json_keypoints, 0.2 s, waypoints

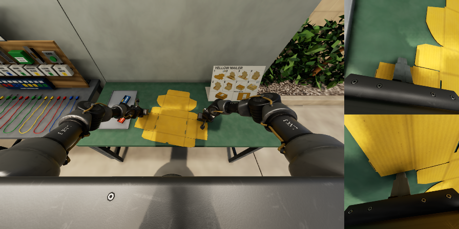R 602 -244 16, 34 -1 -94, 19 98 5, 0. L 691 223 16, 59 -18 -79, -19 -98 8, 0. Base. Head 0 56. Camera 120 0 811, 56 0 -83, 0 -100 0
{"right": {"points": [560.9, -241.9, 129.1, 599.8, -253.4, 15.7, 603.6, -233.8, 16.8]}, "left": {"points": [620.0, 244.1, 110.8, 688.9, 213.0, 17.0, 692.8, 232.6, 15.5]}, "base": [0.0, 0.0, 0.000], "head": [-0.001, 0.978]}

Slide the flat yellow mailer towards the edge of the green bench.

{"right": {"points": [545.0, -242.4, 129.0, 584.2, -252.6, 15.6, 587.4, -232.9, 16.7]}, "left": {"points": [586.3, 246.4, 110.7, 656.3, 217.8, 16.9, 659.5, 237.5, 15.4]}}
